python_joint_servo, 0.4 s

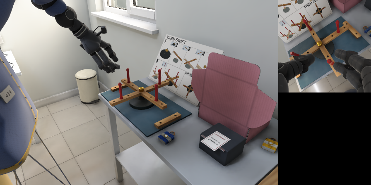R joints 142 10 -102 137 -69 1 -34, 550 87 272, 60 8 -80, -23 -94 -27, 40, tips 0 -32 176, 15 30 178, -15 31 178. Torso joints 518. Base. Camera 462 -777 617, 19 84 -50, 97 -25 -4
arm.servo_j([2.477, 0.171, -1.780, 2.395, -1.209, 0.010, -0.585])
arm.gripper.move(0.040)
arm.move_thumb(0.000, -0.032, 0.176)
arm.move_index(0.015, 0.030, 0.178)
arm.move_middle(-0.015, 0.031, 0.178)
torso.move(0.518)
base.move(0.000, 0.000, 0.000)

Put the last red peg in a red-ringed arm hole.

arm.servo_j([2.509, 0.153, -1.797, 2.390, -1.257, -0.030, -0.571])
arm.move_index(0.015, 0.031, 0.178)
